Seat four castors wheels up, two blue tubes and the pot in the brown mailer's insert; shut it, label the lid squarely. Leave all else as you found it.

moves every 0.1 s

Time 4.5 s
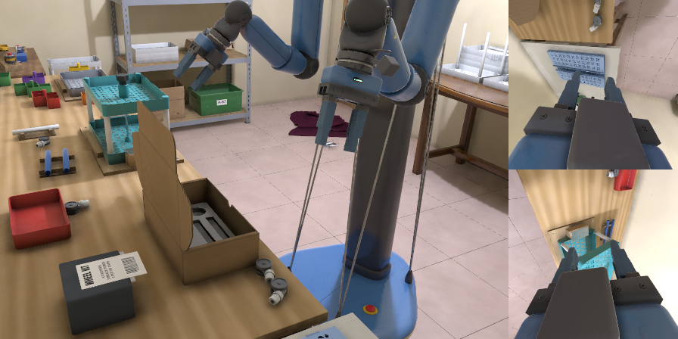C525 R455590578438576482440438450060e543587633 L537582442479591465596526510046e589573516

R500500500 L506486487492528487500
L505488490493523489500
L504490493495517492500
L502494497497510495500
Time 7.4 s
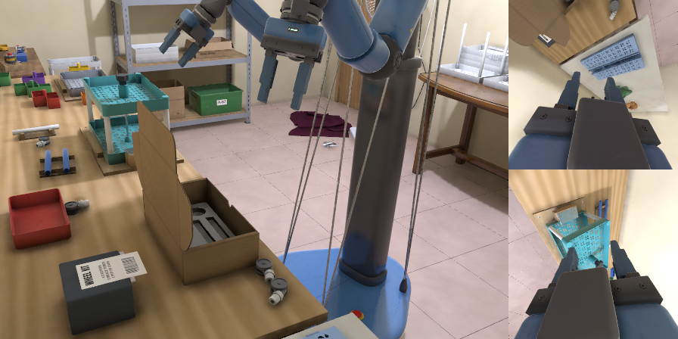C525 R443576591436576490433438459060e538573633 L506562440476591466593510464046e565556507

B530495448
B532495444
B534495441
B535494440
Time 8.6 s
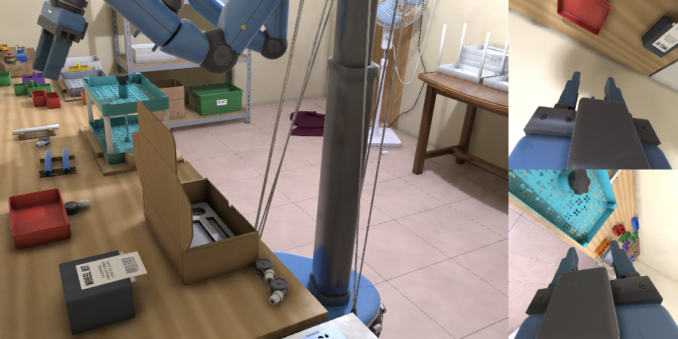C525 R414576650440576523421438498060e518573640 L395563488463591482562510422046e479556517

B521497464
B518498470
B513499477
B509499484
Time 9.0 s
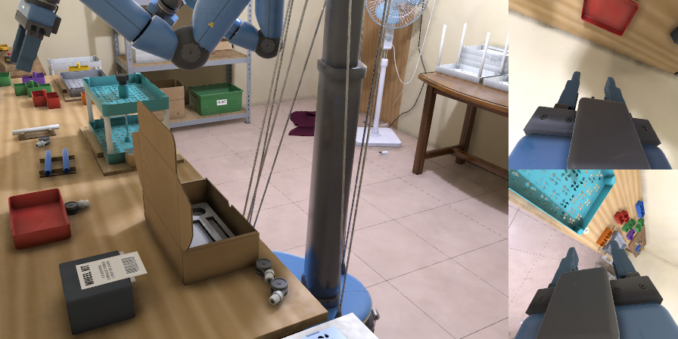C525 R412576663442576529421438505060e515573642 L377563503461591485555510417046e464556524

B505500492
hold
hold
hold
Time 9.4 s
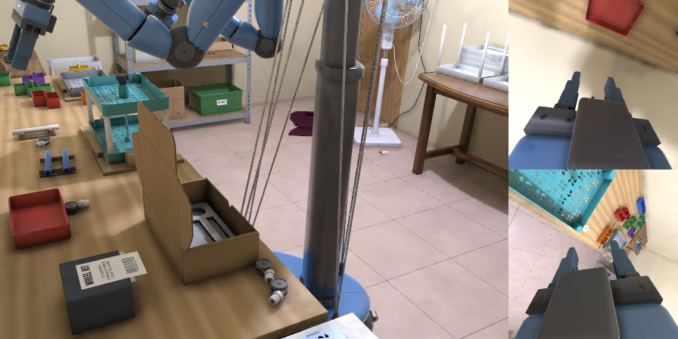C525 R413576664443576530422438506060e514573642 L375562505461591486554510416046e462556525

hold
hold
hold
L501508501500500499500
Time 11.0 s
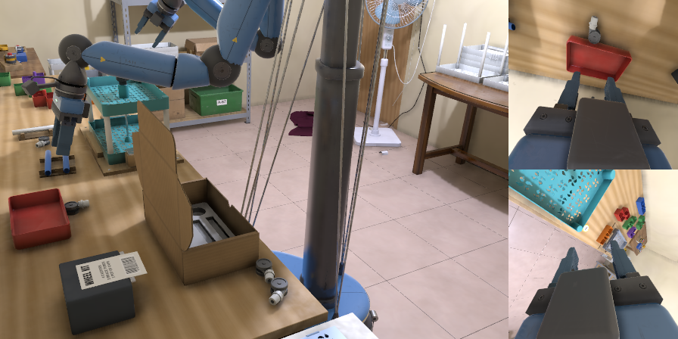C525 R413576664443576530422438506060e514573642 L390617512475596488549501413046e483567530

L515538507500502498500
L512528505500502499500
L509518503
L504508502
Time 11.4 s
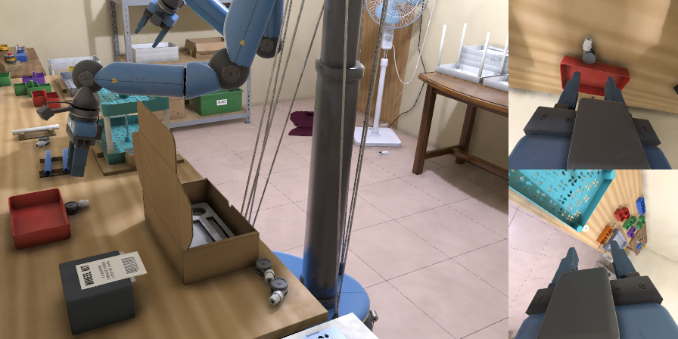C525 R413576664443576530422438506060e514573642 L395630514477597488547500412046e488569531

hold
L500500500
hold
L500501500
L498509501500501500500
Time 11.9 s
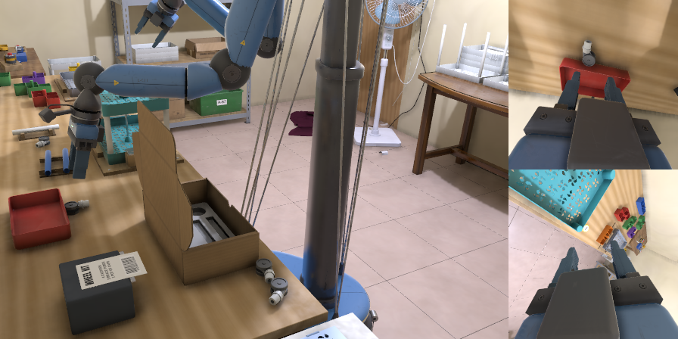C525 R413576664443576530422438506060e514573642 L395630514477597488547500412046e488569531

L495519502
L491531502500502499500
L488540502
L489538501500501500500
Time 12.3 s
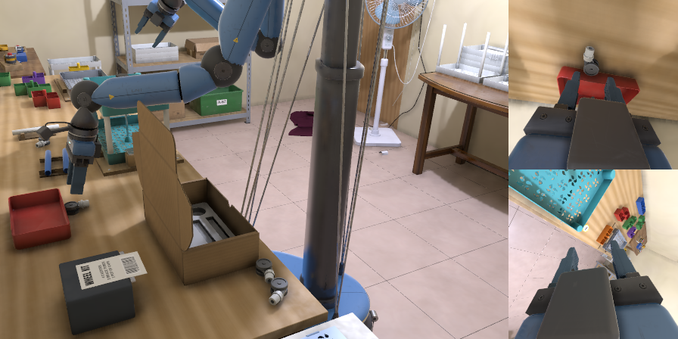C525 R413576664442576530422438506060e514573642 L392644515478597489545500411046e482567531

L492531499
L495524497
L497517497
L498508499
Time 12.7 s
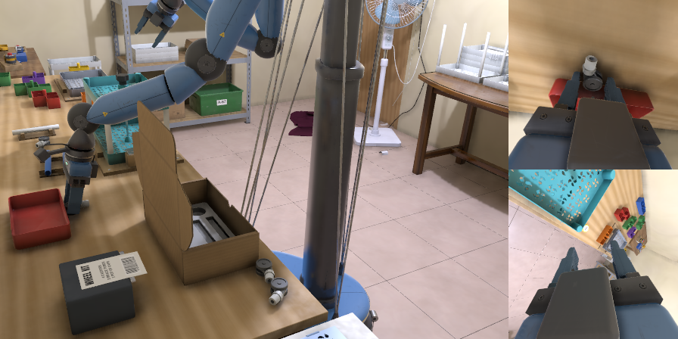C525 R413576664443576530422438506060e514573642 L389655514478597489545500411046e473563530

L499502500
hold
hold
L500499500499501500478
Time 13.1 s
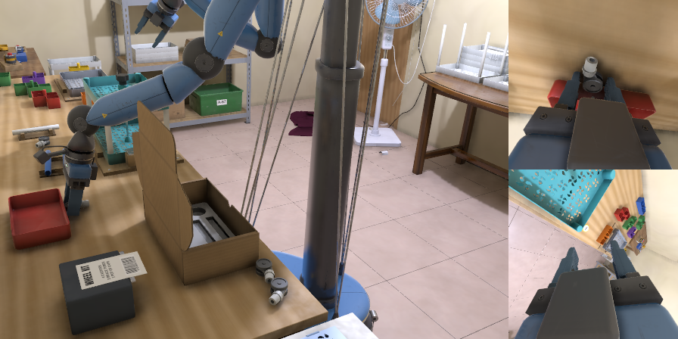C525 R413576664443576530422438506060e514573642 L389656514477597489545500411046e473563530

hold
L501500500500500500500
hold
hold
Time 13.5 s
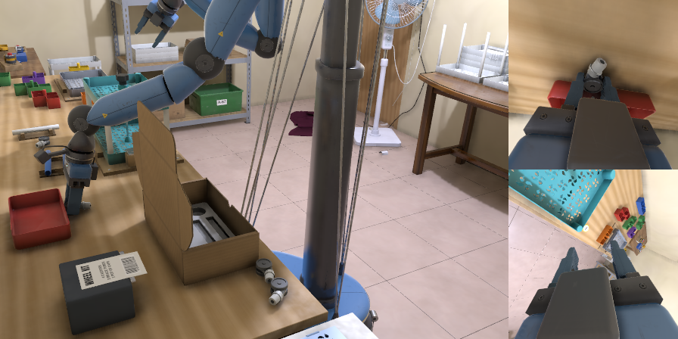C525 R413576664443576530422438506060e514573642 L389656514477597488544499410033e473563530

hold
L500498500
L500491500
L501483501500498500500
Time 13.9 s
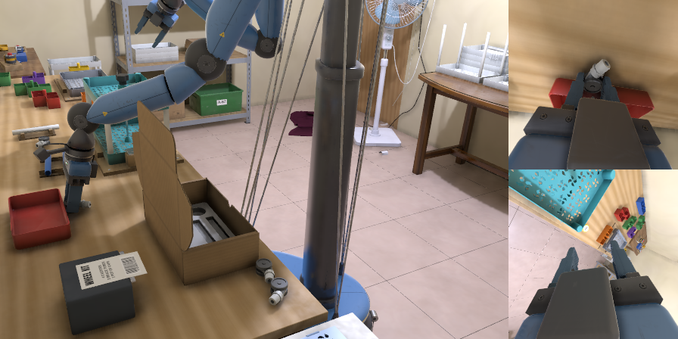C525 R413576664443576530422438506060e514573642 L389653514477597488545500410033e474563530

L505482503500488500500
L510486506500477500500
L513492507500471500500
L514496507500468501500
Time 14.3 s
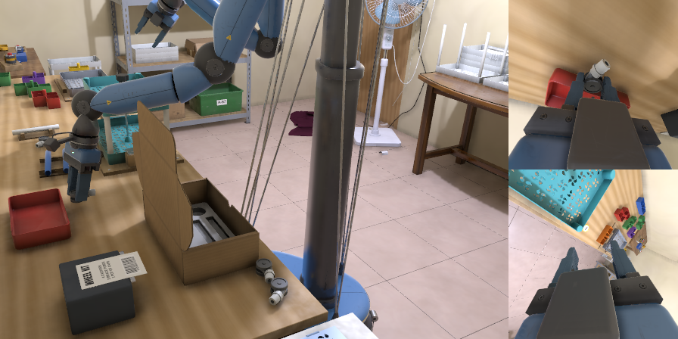C525 R413576664442576530422438506060e514573642 L393648517482597481573500431033e479566532

L512498506500466503500
L510498505500466504500
L510498505500467504500
L510498506500467504500
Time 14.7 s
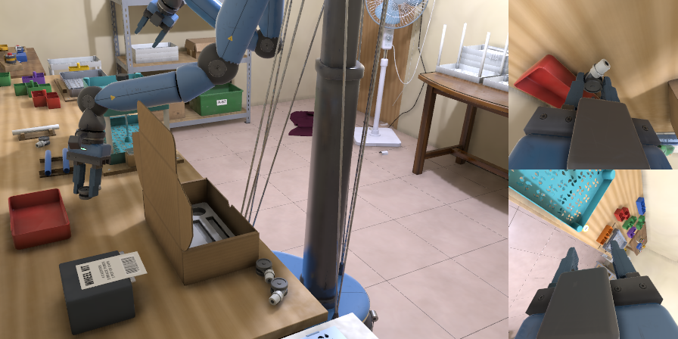C525 R413576664443576530422438506060e514573642 L397647519488596474595504470033e481567534

L509499505501466503500
L509499505501466503500
L510499505501466502500
L511500506501466501500
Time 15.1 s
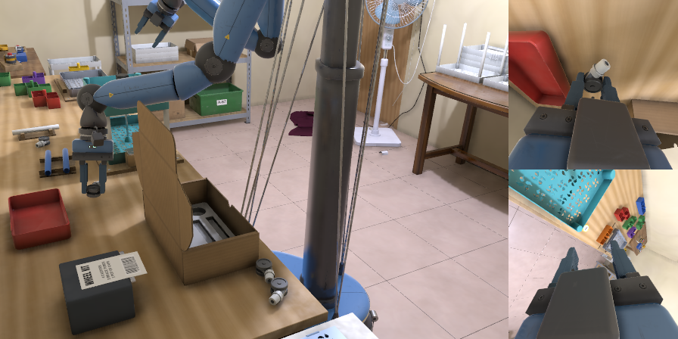C525 R413576664443576530422438506060e514573642 L402647521499596471596509527033e479566536

L512499506501466501500
L513499506501466500500
L513499505501466498500
L513498505501467498500
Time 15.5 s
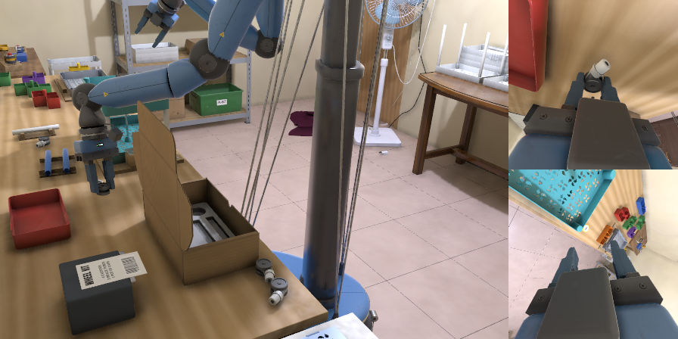C525 R413576664442576530422438506060e514573642 L408646524514596476570508571033e476564536

L512498505501467498500
L512500505502466498500
L511500505502466499500
L510501505502466500500
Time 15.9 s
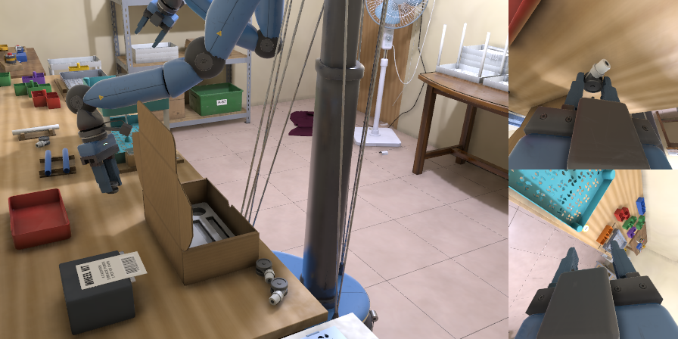C525 R413576664443576530422438506060e514573642 L412646526524596487532505595033e473563534

L509502505502467500500
L508503505502467501500
L506504505502467501500
L506506505502468501500
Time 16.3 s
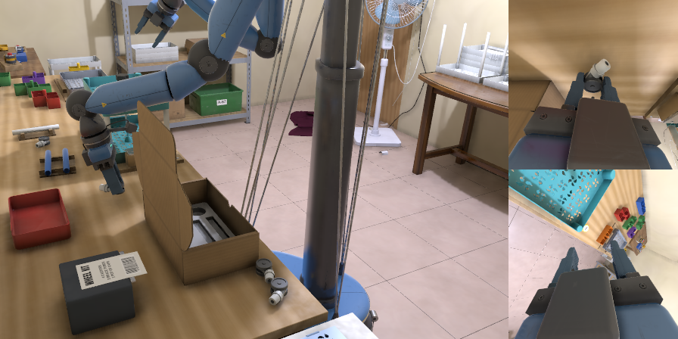C525 R413576664442576530422438506060e514573642 L416648528526596505476501597033e475564532

L505511504501474501500
L503514503501482501500
L501515502501490501500
L500513500
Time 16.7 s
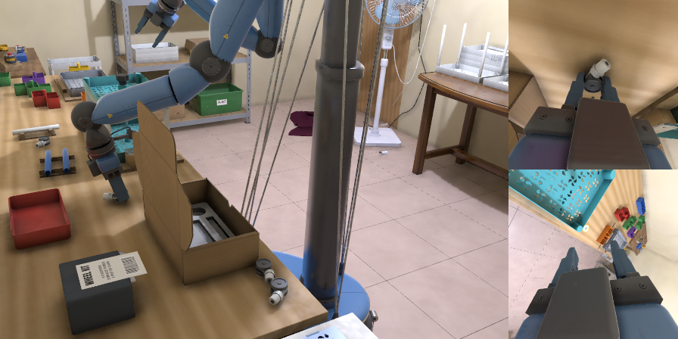C525 R413576664442576530422438506060e514573642 L417654530523597512454500589033e476565530

L500507500
L500502500
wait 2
L501500500500500500523
hold
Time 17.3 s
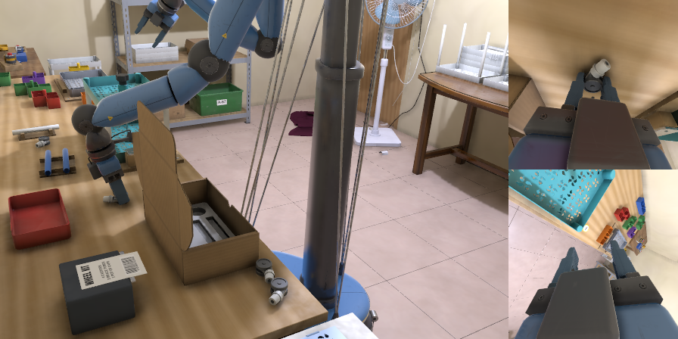C525 R413576664442576530422438506060e514573642 L417656529523597512454500589033e476564530

L500500500
hold
hold
hold
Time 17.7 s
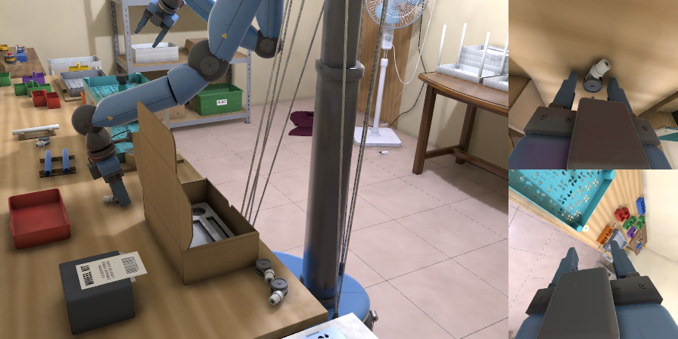C525 R413576664443576530422438506060e514573642 L417656529523597512454500589056e476564530

L500499500499500500500
L500499500497500504500
L499500499495500509500
L499500499492500515500
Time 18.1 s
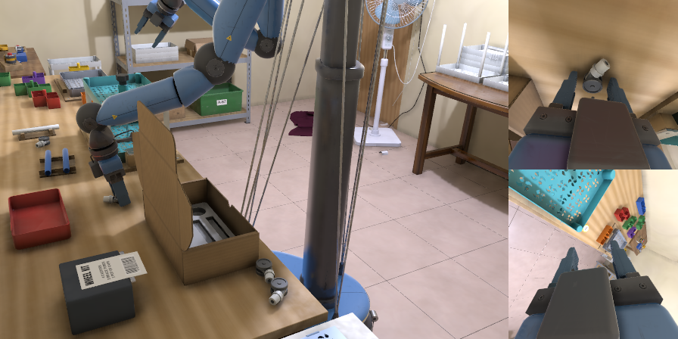C525 R412576664443576530421438506060e514573642 L417656529519598509454500589056e481566531

L498499499490500520500
L498498499488500523500
L497498499487500524500
L497499498487500524500
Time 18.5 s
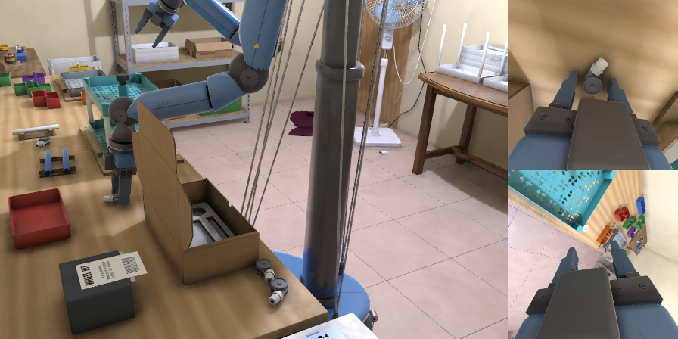C525 R413576664442576530422438506060e514573642 L416655529484598491454501589056e501572535

L497499498487500524500
L498499498488500523500
L498499499489501522500
L498498500492501517500
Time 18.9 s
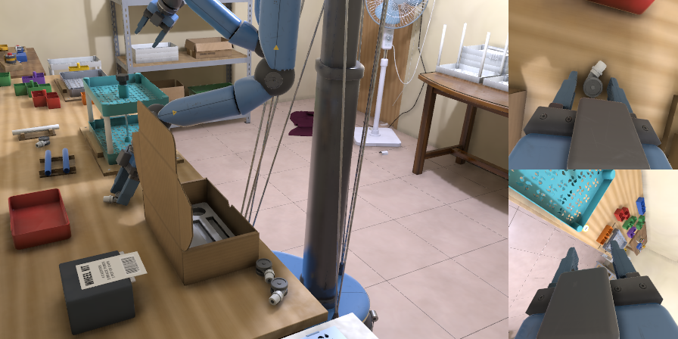C525 R413576664443576530422438506060e514573642 L415654528451583474454501589056e516573535

L499499500495500511500
L500500500497500505500
hold
hold
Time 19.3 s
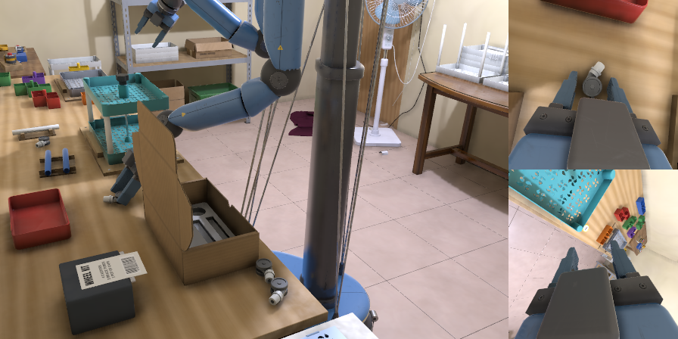C525 R413576664442576530422438506060e514573642 L414654528443577470454500589056e518573534

hold
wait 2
L500499499
hold
L501500499
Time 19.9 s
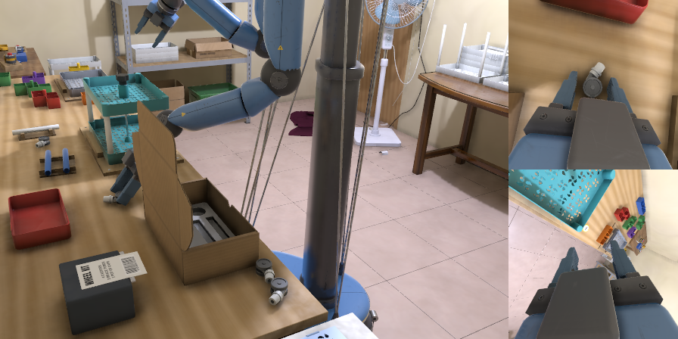C525 R413576664442576530422438506060e514573642 L414654528443577470454500589056e518573534

hold
hold
hold
R496502499495502501496 L500500500500500500470
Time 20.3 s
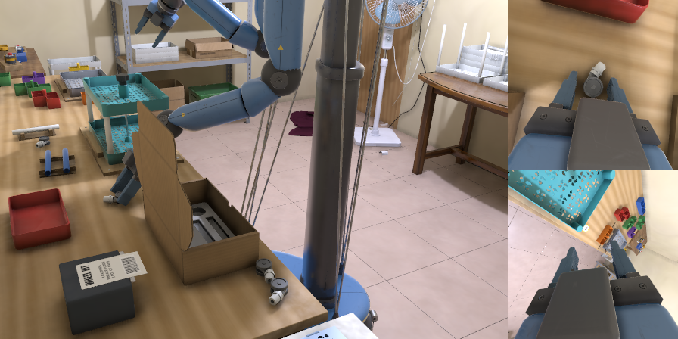C525 R412576664442576529422438507060e514573642 L415654528443577470454500589056e518573534

R490506497488505501500
R484509495481509502500
R479511493475512502500
R476511492471514501500
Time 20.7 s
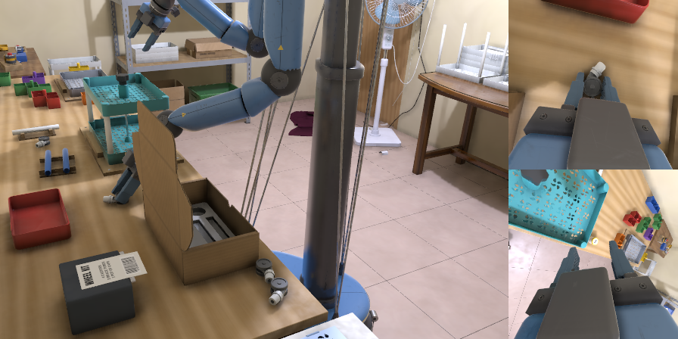C525 R405580662444582513427443538056e507573643 L415654528443577470454500589033e518573534

R477510491470514500500
R478508491470514499500
R479507491470514498500
R481505492471513497500 L500500500500500500490
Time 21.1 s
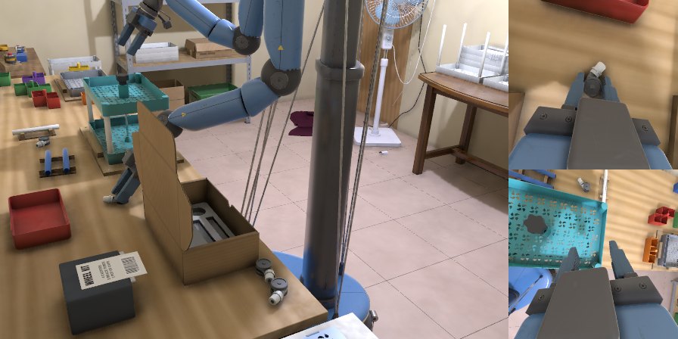C525 R396583658445583490437466570056e497572646 L415654528443577470454500589033e518573534

R484504493473511496500 L500498500
R488502494479508497500 L500491500
R492500496486506498500 L499483500
L499475501
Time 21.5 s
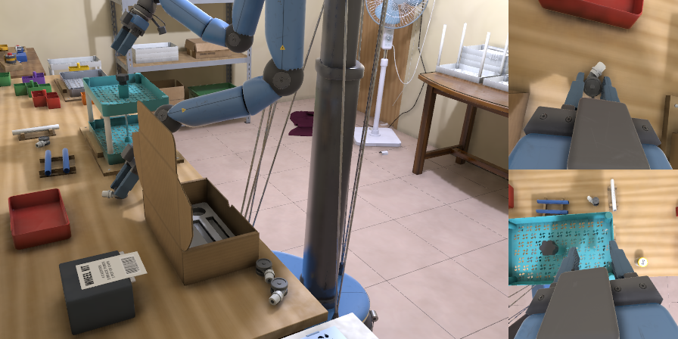C525 R390585656446579470447496585056e491570650 L414649528443577470454500589033e520573534

L497467502
R501499500500500500500 L491460504499499499500
R500500500 L486456504499499498500
R499500500 L483455500500499497500
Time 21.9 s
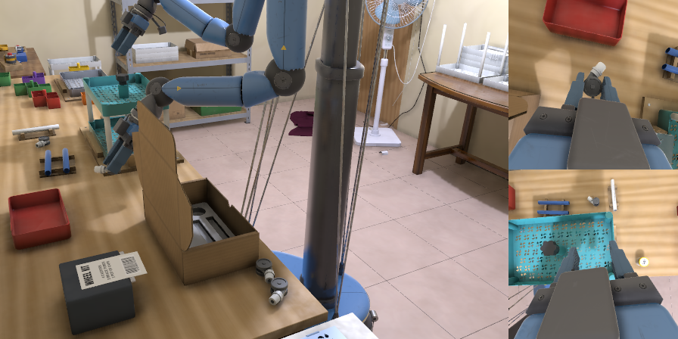C525 R390585656446579470447496585056e491570650 L411634529445577469453502588033e521573534

L482455495
L483455493501498499500
L483455492501498499500
L485457492501500499500
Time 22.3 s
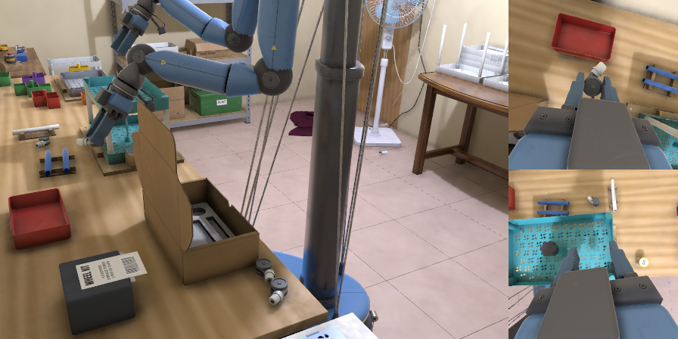C525 R390585656446579470447496585056e491570650 L402611526447580470452502588033e513573535

L487462492501501499500
L490471494501501499500
L493481496501501499500
L497491498501501500500
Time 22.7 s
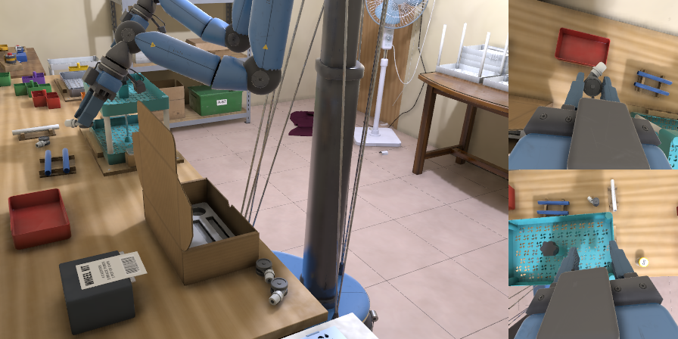C525 R390585656446579470447496585056e491570650 L399601524448581472453501588033e507573535

L499497499
hold
hold
hold
B500497503
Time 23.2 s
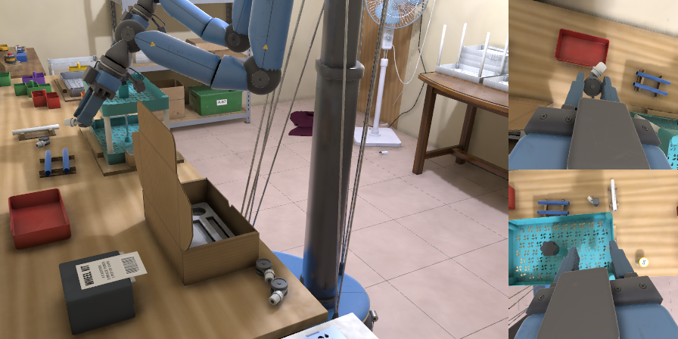C525 R390585656446579470447496585056e491570650 L399600524448581472454500589033e506573535

B501491508
B501485514
B502479519
B503473524
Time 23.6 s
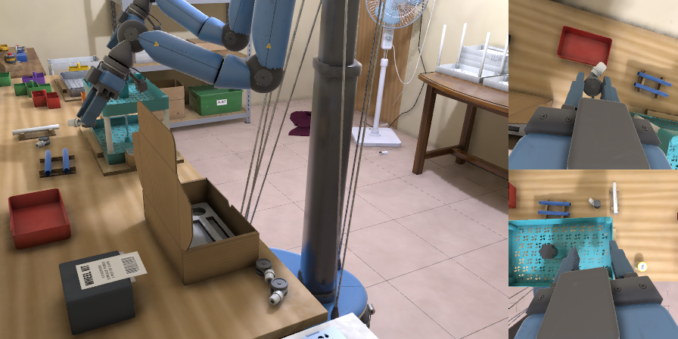C525 R386584656448579468443496582056e488570654 L401600524449581470449500586033e508573540

B504467529
B505462533
B506458538
B507454542
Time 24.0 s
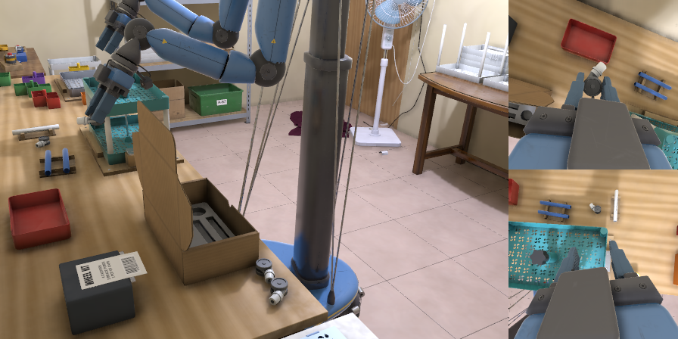C525 R377584657451579462434496575056e479570665 L406600528453581465440500580033e510573554

B507450546
B507446549
B508443552
B509441553
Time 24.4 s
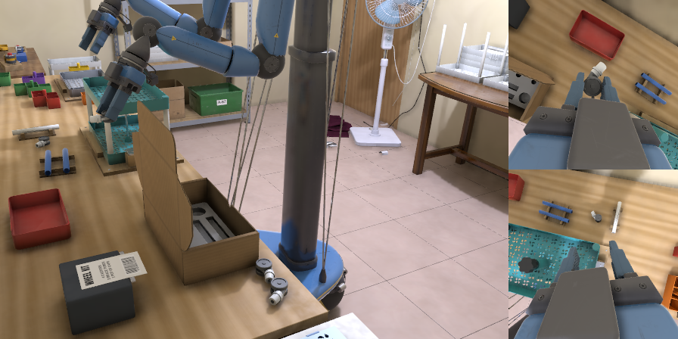C525 R364584656458579455424496564056e464570679 L412600533458581458429500570033e511573574

B509439555
B509438556
B509437557
L499500500 B510437557
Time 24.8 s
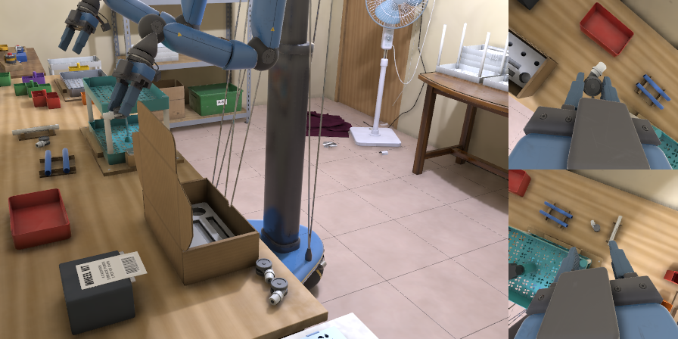C525 R349585653466579449414496550056e444570693 L418600541467581451418500557033e508573598

B510438557
B509439555
B508441553
B508443552
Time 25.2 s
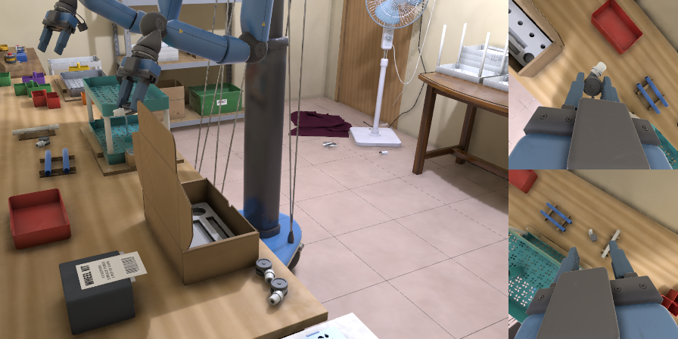C525 R335585648475579444406496535056e421570703 L421600548475581446409500542033e502573620

B508446550
B507449546
B506453542
B505458538
